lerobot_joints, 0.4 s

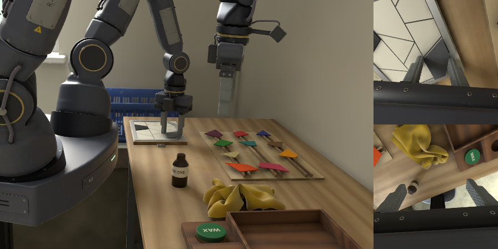R joints -27 32 6 88 -21 73 41, 445 -27 1046, 0 0 -100, 0 -100 0, 110. L joints 27 19 -24 128 -17 20 46, 252 417 830, 0 0 -100, 98 -19 0, 45. Torso joints 513. Base. Camera 501 -892 1244, -15 95 -28, 98 17 7
{"right_j1.pos": -27.3, "right_j2.pos": 31.8, "right_j3.pos": 5.8, "right_j4.pos": 87.8, "right_j5.pos": -20.8, "right_j6.pos": 72.9, "right_j7.pos": 40.9, "right_grip.pos": 100, "left_j1.pos": 26.5, "left_j2.pos": 19.2, "left_j3.pos": -23.6, "left_j4.pos": 127.8, "left_j5.pos": -16.5, "left_j6.pos": 20.2, "left_j7.pos": 45.8, "left_grip.pos": 41, "t1.pos": 512.9, "forward.pos": 0.0, "left.pos": 0.0, "turn_left.pos": 0.0}

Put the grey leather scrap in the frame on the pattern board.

{"right_j1.pos": -27.3, "right_j2.pos": 31.8, "right_j3.pos": 5.8, "right_j4.pos": 87.9, "right_j5.pos": -20.8, "right_j6.pos": 72.9, "right_j7.pos": 40.9, "right_grip.pos": 100, "left_j1.pos": 26.9, "left_j2.pos": 19.8, "left_j3.pos": -23.5, "left_j4.pos": 127.7, "left_j5.pos": -16.5, "left_j6.pos": 19.8, "left_j7.pos": 45.6, "left_grip.pos": 55, "t1.pos": 512.9, "forward.pos": 0.0, "left.pos": 0.0, "turn_left.pos": 0.0}
